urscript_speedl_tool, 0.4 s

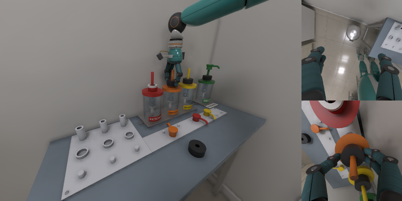R 109 118 495, 1 100 1, -28 0 96, 53, tips 0 -35 145, 12 36 147, -12 35 147. L -475 -73 -24, 0 100 0, 71 0 70, 126, tips 0 75 145, 12 -74 147, -12 -74 147. Base. Head -45 24. Camera 295, 0 41 91, 100 0 0

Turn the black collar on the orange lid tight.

speedl(in_tool([-0.001, 0.004, -0.001, 0.01, 0.01, -2.07]), a=5) # right
rq_move(136) # right
set_thumb([0.000, -0.005, 0.000]) # right
set_index([0.000, 0.000, 0.000]) # right
set_middle([0.000, 0.000, 0.000]) # right
speedl(in_tool([0.000, 0.000, 0.000, 0.00, 0.00, 0.00]), a=5) # left
rq_move(0) # left
set_thumb([0.000, 0.000, 0.000]) # left
set_index([0.000, 0.000, 0.000]) # left
set_middle([0.000, 0.000, 0.000]) # left
set_base([0.000, 0.000, 0.000])
set_head([0.00, 0.00])
